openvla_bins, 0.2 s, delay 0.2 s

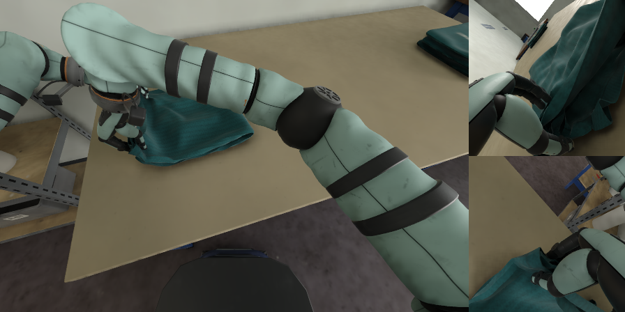R -216 -21 355, 20 43 88, -94 33 5, 2, tips 15 33 103, 18 47 105, 4 47 105. L -294 -168 467, 29 36 89, -92 37 14, 52, tips 13 -7 104, 17 -72 105, 4 -72 105. Base. Head 0 40. Camera 360, 0 -49 -87

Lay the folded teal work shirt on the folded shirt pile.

128 128 128 128 128 128 1 128 128 128 128 128 128 128 128 128 128 129 130 128 128 128 165 128 128 128 128 128 128 128 128 128 128 128 128 128 128
